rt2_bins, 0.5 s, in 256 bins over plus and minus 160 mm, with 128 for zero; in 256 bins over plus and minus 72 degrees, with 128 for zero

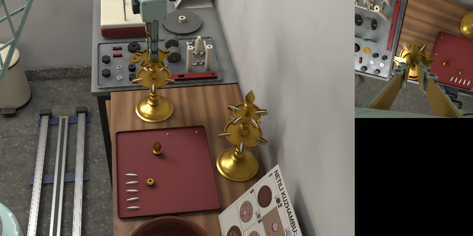R 665 -528 295, 0 0 -100, -99 -13 0, 22. Camera -563 -461 1283, 67 -9 -74, -11 -99 2

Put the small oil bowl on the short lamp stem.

0 128 128 125 128 128 128 203
